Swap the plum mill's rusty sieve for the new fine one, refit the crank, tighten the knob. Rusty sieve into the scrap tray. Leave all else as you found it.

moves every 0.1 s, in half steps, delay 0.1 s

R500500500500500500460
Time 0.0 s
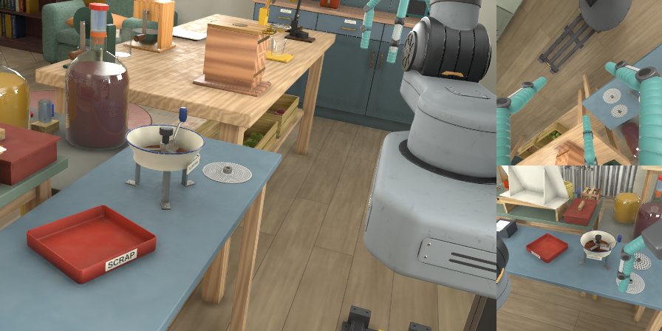C524 R585558537500600500473500404128e583471480

R487502498500508500460
R468504494500522500460
R441506492500542500460
R418510488500562500460
R403514486500576500460
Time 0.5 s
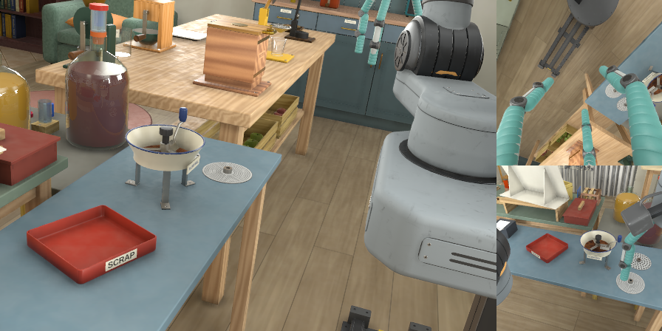C524 R576559536500600500452500413100e579471479

R397514485500586500460
R397516485500592500460
R397518485500594500463
R399518484500598500500
R399518484500600500500
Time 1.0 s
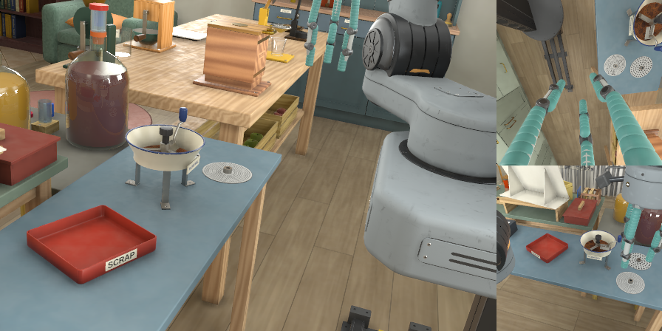C524 R548563532500600499403500477055e563472478

R400520485503600500500
R403522486503600500500
R403522486501600501500
R403524486501600501500
R403526486501600501500
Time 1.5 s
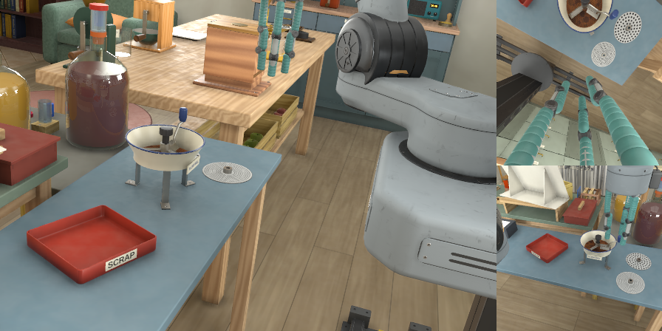C524 R521569529500600500424500565041e544475478

R403528486501600501500
R403530486501600501500
R403534486500598500500
R403538486500596500500
R404542487503594500500
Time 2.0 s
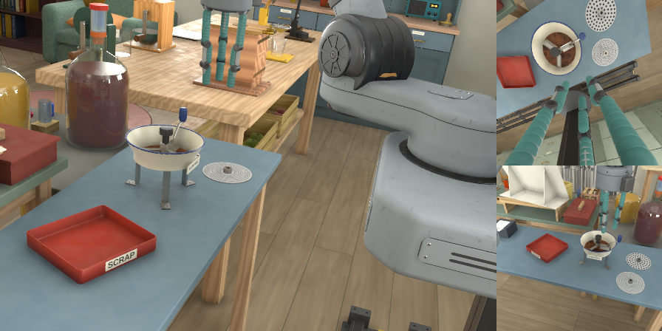C524 R494578525500600499507501600041e526483478

R411550489503588500500
R420558489501580501500
R441558492501566501500
R466550496503548503500
R486532499503528503500
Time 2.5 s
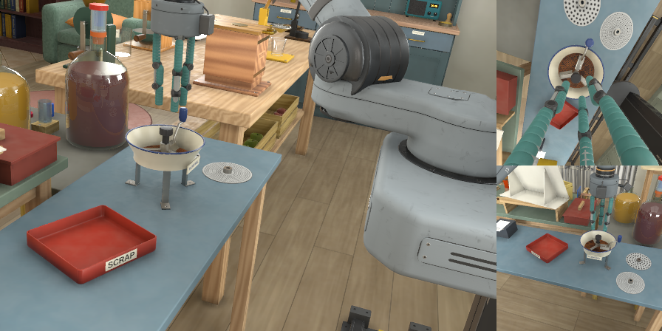C524 R474592522501600499572500570041e509497480

hold
hold
R501500501500500500500
hold
hold
R500502500
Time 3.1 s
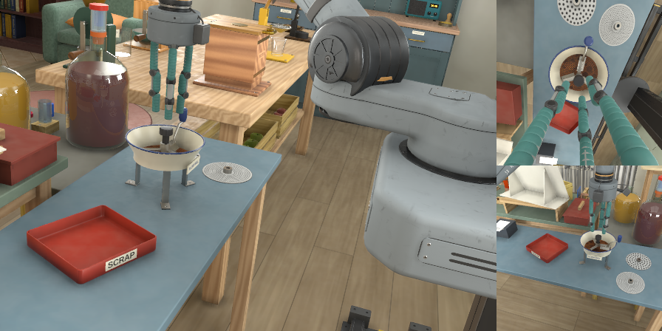C524 R473595522500600500577500563041e507499480

R500516500
R499534501500502500500
R498544504
R500546503500502500500
R500536503
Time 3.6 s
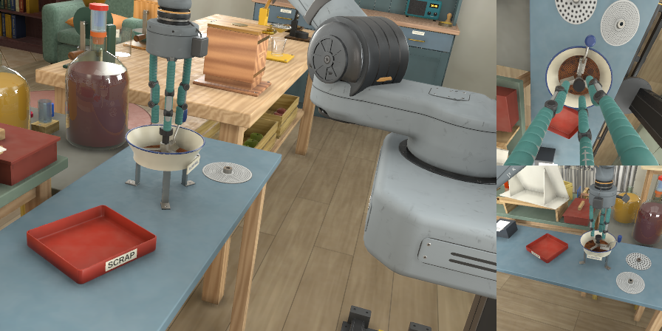C524 R473602522500600500578500563041e506502481

R499522501
R500510500
hold
hold
R500500500500500500460
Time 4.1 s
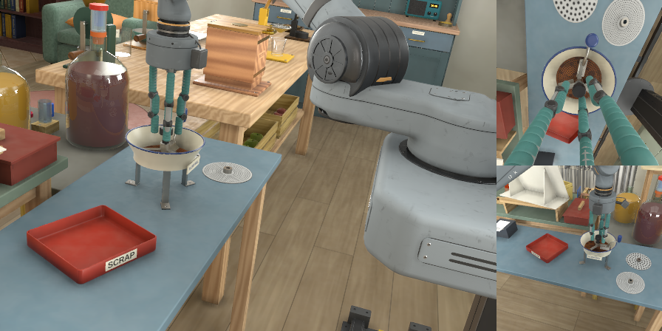C524 R473607522500600500578500562041e505505482

hold
hold
hold
hold
hold
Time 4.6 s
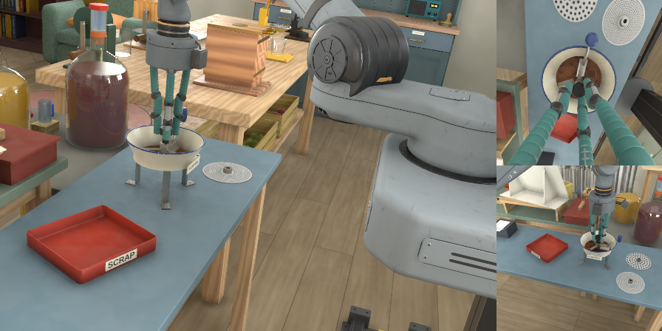C524 R473607522500600499578500562027e505505482

hold
hold
hold
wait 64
R499498501501498501500
R499498501501490501500
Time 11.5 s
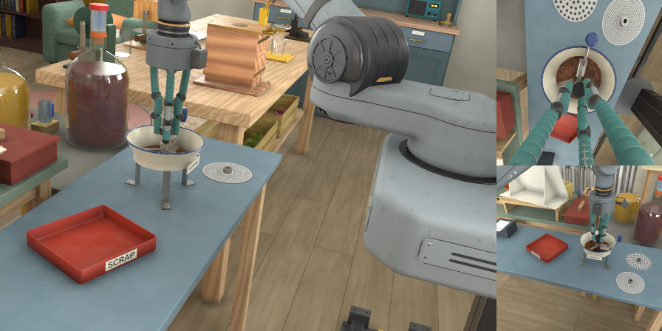C524 R473607522500600499578500562026e505505482

R499498501500472500500
R500498500500448500500
R500498500500420500500
R500498500500398500500
R500498500500390500500
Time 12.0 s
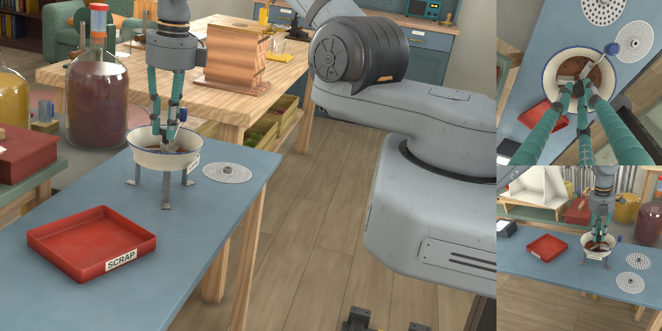C524 R473607522500600500542500591026e505504483

R501498501500388500500
R501498501500388500500
R501498501500390500500
R501498501500390500500
R501498501500390500500
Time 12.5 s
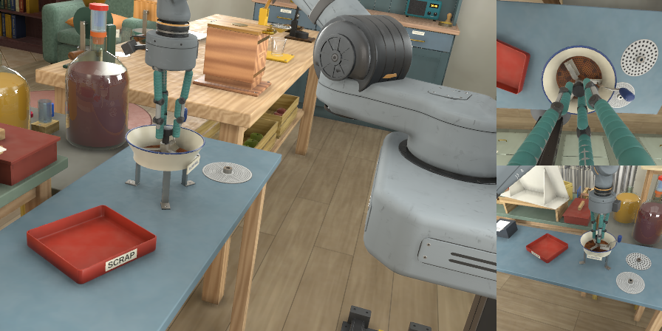C524 R473607522500600500442500582026e506502484

R501498501500390500500
R501498501500388500500
R501498501500388500500
R501498501500390500500
R501498501500390500500
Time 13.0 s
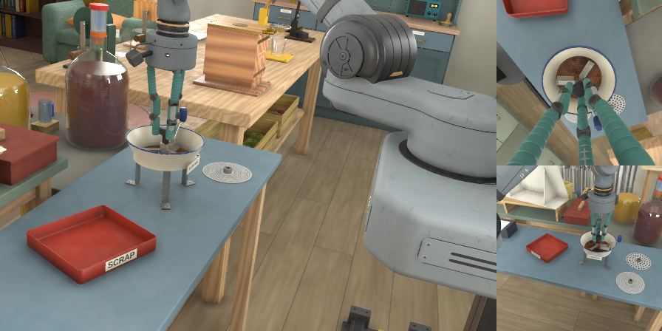C524 R472607522500600500400500491026e507501486

R503498503500388500500
R503498503500388500500
R503498503500390500500
R503498503500390500500
R501498501500390500500
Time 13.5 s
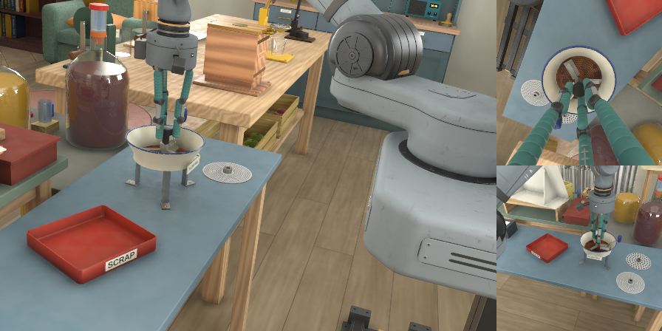C524 R473607522500600500458500409026e509501488

R500498503501390499500
R500498503501388499500
R501498504500388500500
R500498503500390500500
R500498503501390499500
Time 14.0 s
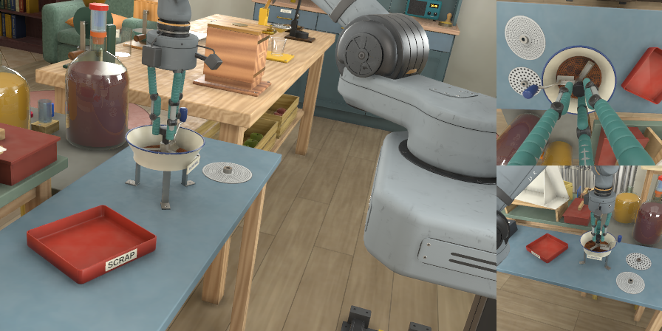C524 R473607522500600499557500418026e511502489

R500498503500388500500
R500498503500388500500
R500498503501392501500
R500498503501404501500
R500498503500420500500
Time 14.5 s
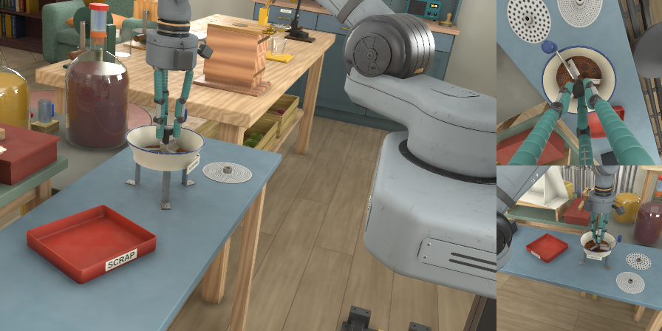C524 R473607522500600500600500506026e512502490

R500498503500454500500
R499498501501484501500
hold
hold
R500498500500504500510
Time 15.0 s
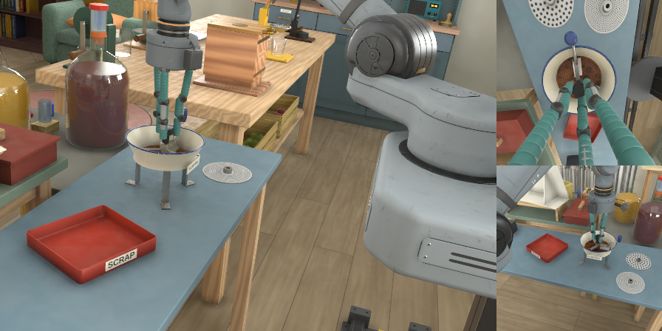C524 R473607522500600500594500534026e512503491

R500498500500510500507
R500500500501528501500
R500502500500550500500
R501500499500578500500e501502501
R500500500500600500500
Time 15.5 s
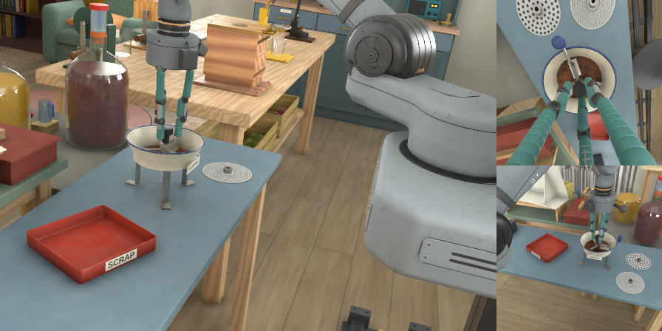C524 R473607522500600500600500506033e512502490

R500500500500608500500
R499500499500610500500
R499500499500612500500
R500500500500612500500
R501500501500610500500
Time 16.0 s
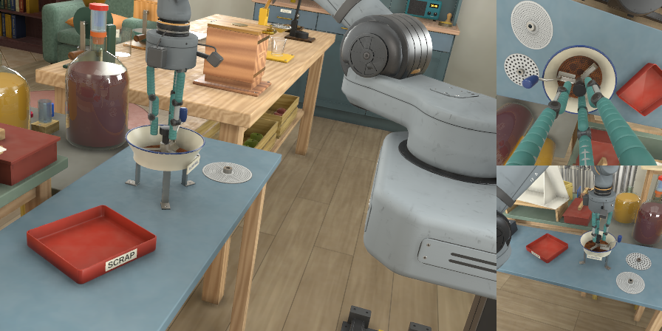C524 R473607522500600500557500418033e511502490

R500500500500610500500
R500500500500612500500
R500500500500612500500
R500500500500610500500
R500500500500610500500
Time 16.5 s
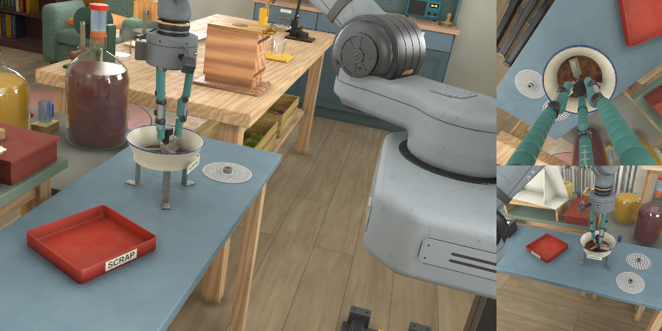C524 R473607522500600500458500409033e510501489

R500500500500610500500
R500500500500610500500
R500500500500610500500
R500500500501612499500
R500500500501612499500
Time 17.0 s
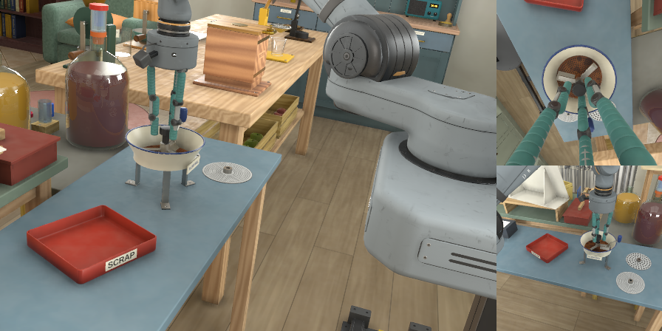C524 R473607522500600499400500491033e508501487

R500500500500610500500
R500500500500610500500
R500500500500610500500
R499500499501610499500
R500500500501610499500
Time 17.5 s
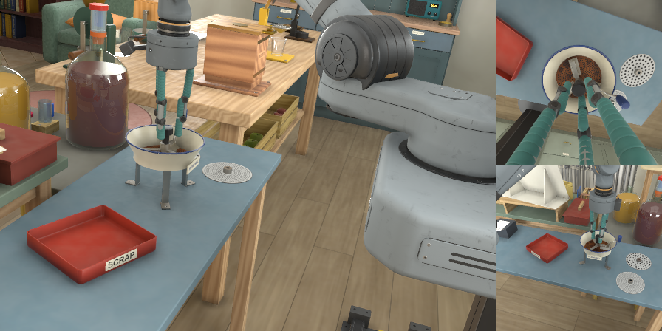C524 R473607522500600499442500581033e507502485

R500500500500612500500
R500500500500612500500
R500500500501610499500e497500494
R500500500501608499500
R500500500500596500500
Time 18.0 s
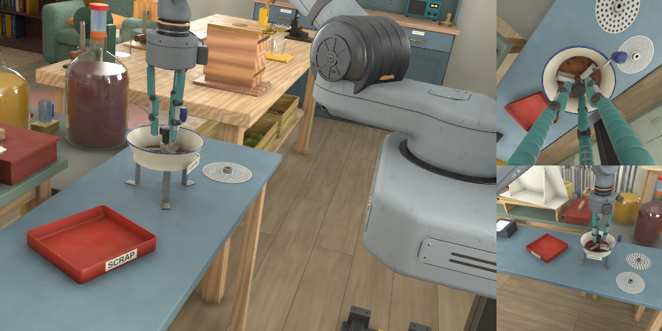C524 R473607522500600500541500591033e506503483

R500500500500580500500
R499500499500546500500
R500500500
R500500500500502500500
hold
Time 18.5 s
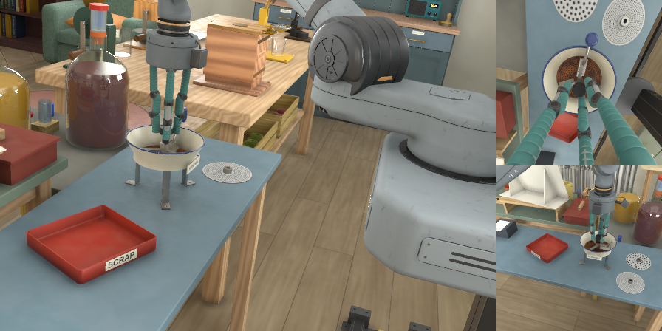C524 R473607522500600500578500562033e505504482

hold
R500500500500498500482
R500500500500496500500
R500500500500490500500
R500500500500472500500
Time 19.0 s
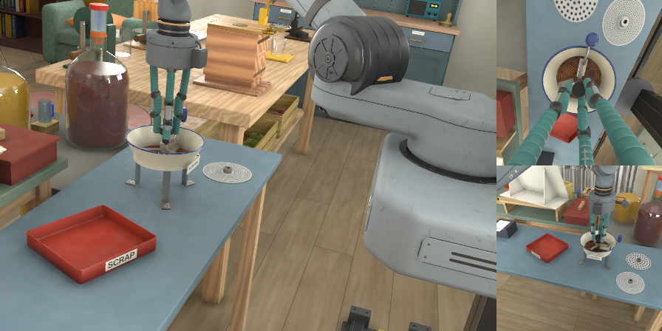C524 R473607522500600500577500564028e505504482

R500500500500452500500
R500500500500428500500
R500500500500408500500
R500500500500400500500
R500498500500400500500
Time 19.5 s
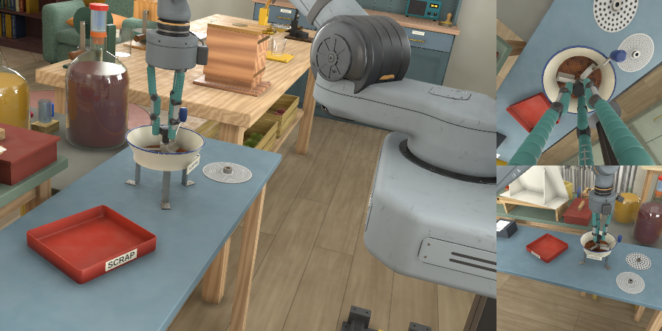C524 R473607522500600500525500597026e506503483

R500498500500400500500
R500496500500398500500
R500496500500398500500
R501496501500400500500
R503496500500400500500
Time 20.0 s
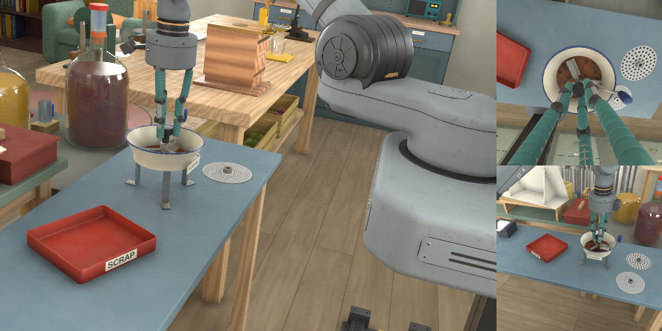C524 R473607522500600500436500577026e507502485

R503496500500400500500
R503496500500400500500
R501496501500400500500
R501496501500398500500
R501496501500398500500
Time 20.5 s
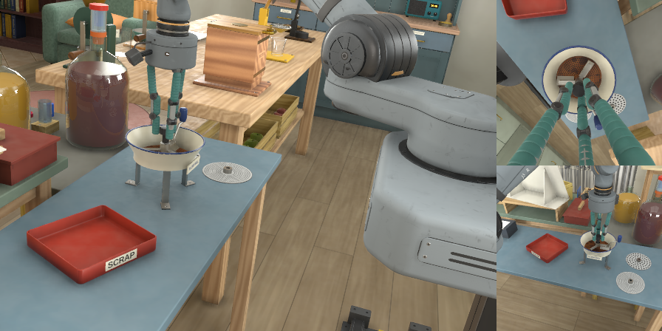C524 R472607522500600500400500493026e508501486

R501496501500400500500
R501498501500400500500
R501496501500400500500
R501496501500400500500
R501498501500398500500
